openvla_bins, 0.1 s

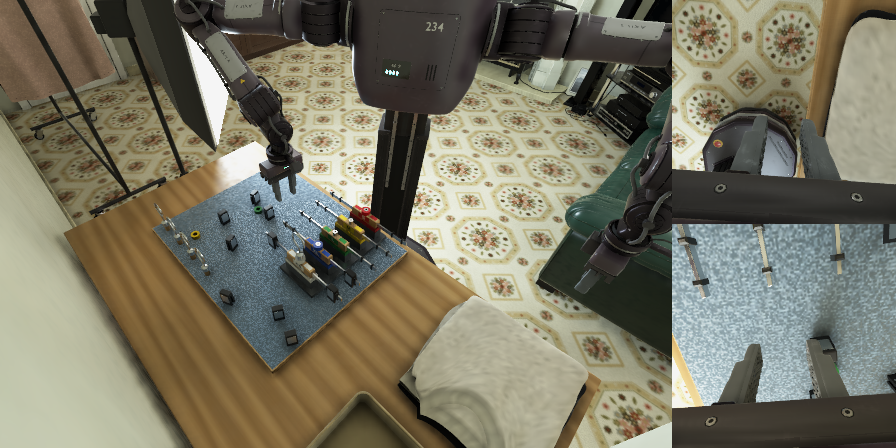R -145 -89 1020, 1 69 72, -77 47 -44, 39. L 519 119 736, -1 69 73, -72 50 -48, 28. Base. Camera 1542, 0 -69 -73

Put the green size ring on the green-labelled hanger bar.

111 128 134 126 129 130 90 128 128 128 128 128 128 65 128 128 128
